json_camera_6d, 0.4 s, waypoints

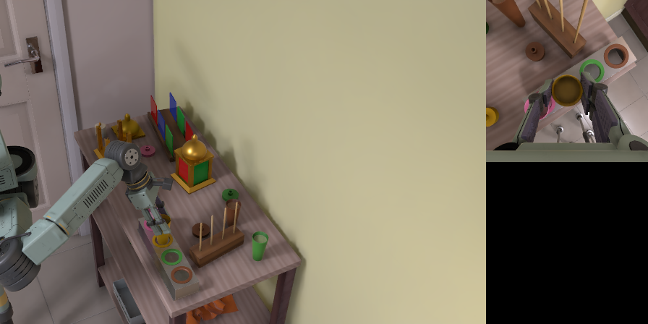R -221 164 1593, 33 74 59, -8 64 -76, 44. Base. Camera 1288, 8 -76 -64
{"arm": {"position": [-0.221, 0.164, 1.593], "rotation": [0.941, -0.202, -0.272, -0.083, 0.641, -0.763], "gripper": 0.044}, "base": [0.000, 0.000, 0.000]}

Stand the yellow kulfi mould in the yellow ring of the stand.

{"arm": {"position": [-0.223, 0.189, 1.614], "rotation": [0.944, -0.201, -0.260, -0.074, 0.641, -0.764], "gripper": 0.040}, "base": [0.000, 0.000, 0.000]}
